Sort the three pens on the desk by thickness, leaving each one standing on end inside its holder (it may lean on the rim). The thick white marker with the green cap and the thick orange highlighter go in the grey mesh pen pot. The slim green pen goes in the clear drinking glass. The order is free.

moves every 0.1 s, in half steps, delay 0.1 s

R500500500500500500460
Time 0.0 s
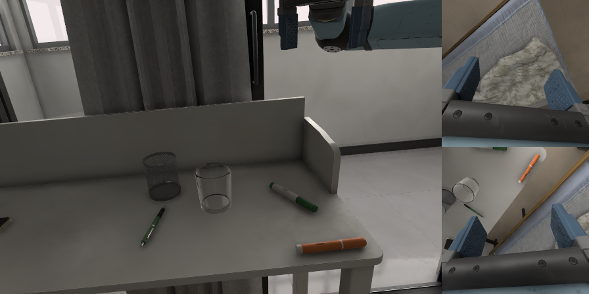C522 R537510364500600500575500434094e573507447 L613499237500600500575500434094e707467205

R497514498501502498460
R491534492502508497460
R485558487504516491500
R479580481506522487472
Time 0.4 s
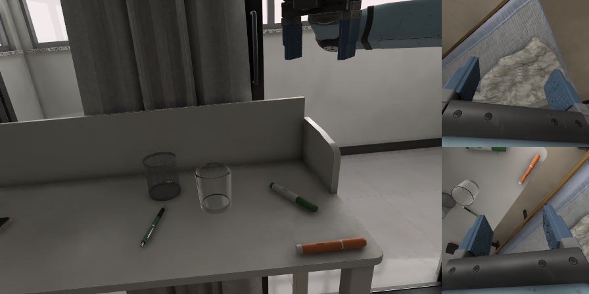C522 R536516363502600501572499431062e573507447 L613499237500600500575500434094e707467205

R477590480507528486500
R479586481508530484500
R483584482507530483500
R483580482507532483500e481440460
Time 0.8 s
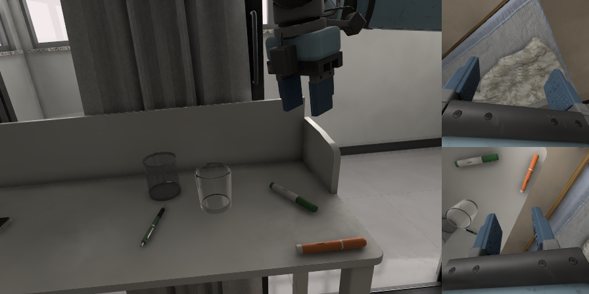C522 R531535359515599506555496417045e572494445 L613499237500600500575500434094e707467205

R483580482507532483500e478448454
R485582483508530484500e474460446
R487582484508530484500e472472442
R488584482507532483500
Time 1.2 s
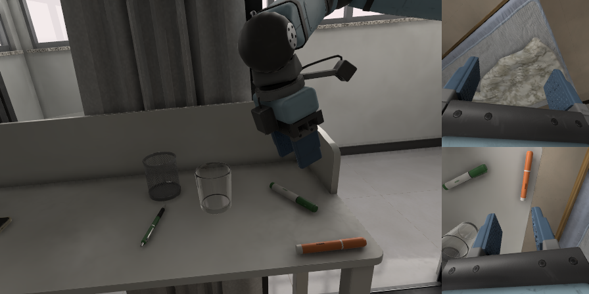C522 R528553355530595507534496406045e567482435 L613499237500600500575500434094e707467205

R490588483506530485500
R493594486507528486500
R499582487506524487500
R503562492503516492500
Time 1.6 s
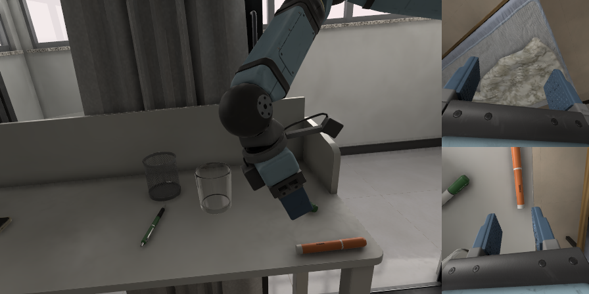C522 R526573352543590504511499401045e560481420 L613499237500600500575500434094e707467205

R504536498501508496500
R503512499
hold
hold
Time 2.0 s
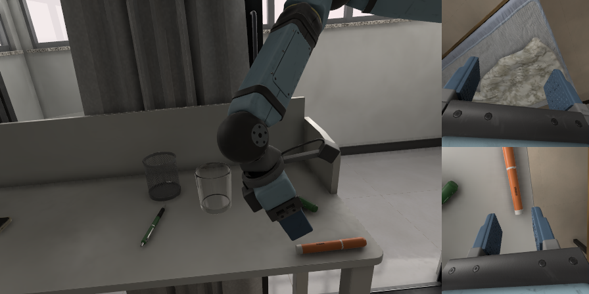C522 R527580351546589503506500400045e557483415 L613499237500600500575500434094e707467205

R502504501
R510522500
R520540499
R524548500500498500500
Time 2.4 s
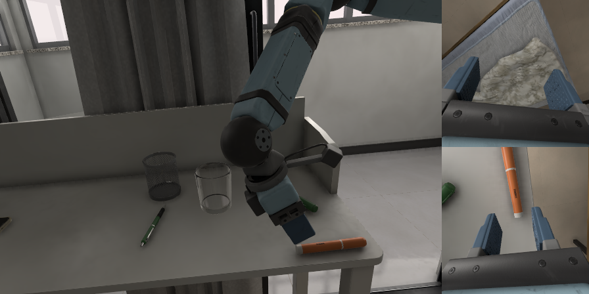C522 R529583351546589503506500400045e557484415 L613499237500600500575500434094e707467205

R522546500
R517534500
R512522501
R507510500
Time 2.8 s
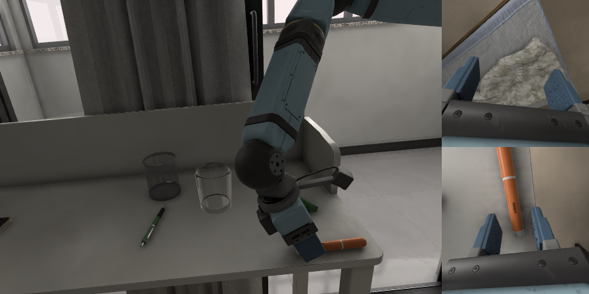C522 R533592351545589503507500400045e556486413 L613499237500600500575500434094e707467205

hold
hold
R499500502500500500460
R499500502500500500460
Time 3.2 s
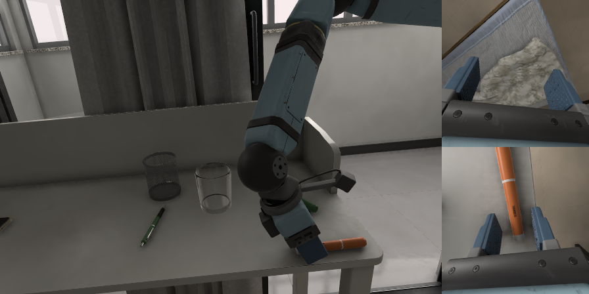C522 R534593351545589503507500400045e556487413 L613499237500600500575500434094e707467205

R500500500500500500463
hold
hold
hold
R497480501
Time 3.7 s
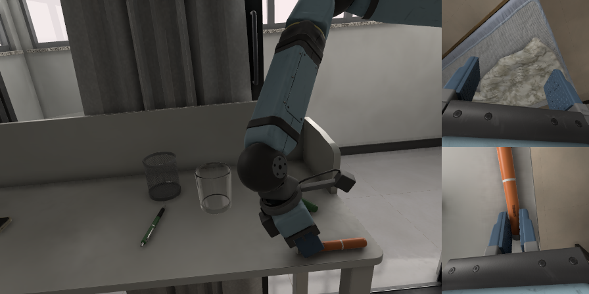C522 R534593351545589503507500400015e556487413 L613499237500600500575500434094e707467205

R492456502501500503500
R480428508500500510500
R470412516501498520500
R460410524501498527500
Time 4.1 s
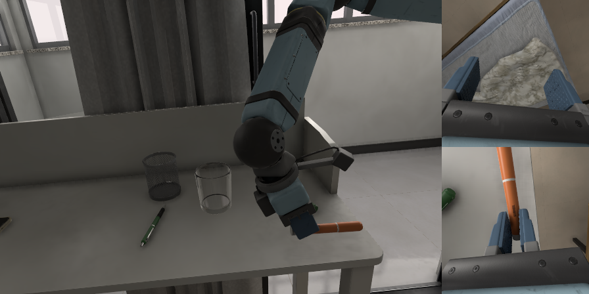C522 R530581352540592503507500400015e558484418 L613499237500600500575500434094e707467205

R454418529501498530500
R449428533502498533500
R444436537501498534500
R441442540501496537500
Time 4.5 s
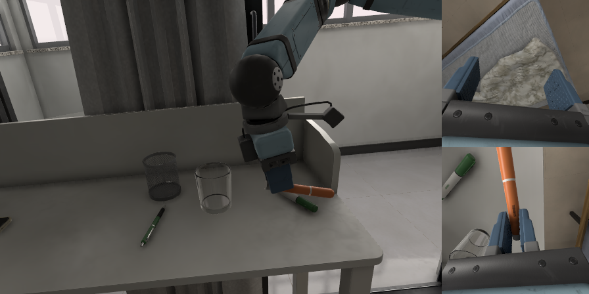C522 R520563359517598504508502400015e565481431 L613499237500600500575500434094e707467205

R440450542501496537500
R439454543501498537500
R439458543501498537500e523524537
R439462543501498537500e524492528
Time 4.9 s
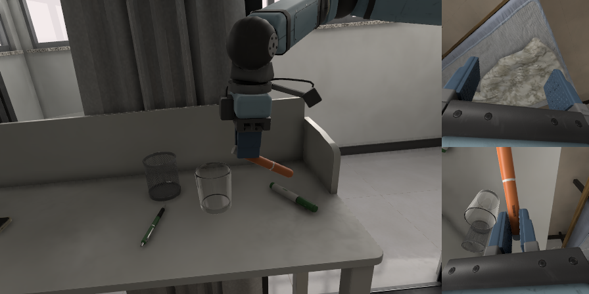C522 R506552368489599504509505401015e571487443 L613499237500600500575500434094e707467205

R438464545501498537500e522464517
R437466547501498537500e524452514
R438468549501498537500e524454511
R435472550503496536500e520462509
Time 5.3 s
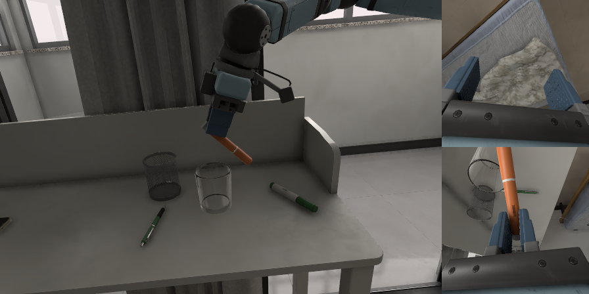C522 R492544378461592504509508401015e576482448 L613499237500600500575500434094e707467205

R434474552503496536500e517468507
R433476553500498536500e514478507
R429478556500498536500e510490507
R427484557500498536500e504502505
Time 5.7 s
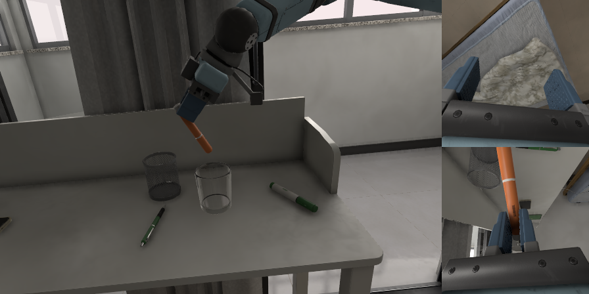C522 R477539390438578503509511401015e580475450 L613499237500600500575500434094e707467205

R425490560500498536500e499512504
R421500563501498534500e493526503
R424510562501498530500
R444524547501500520500
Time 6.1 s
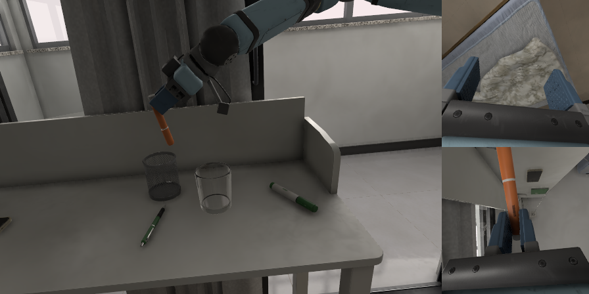C522 R461537403420559502507514401015e580478451 L613499237500600500575500434094e707467205

R467532528500500510500
R485522512
hold
hold
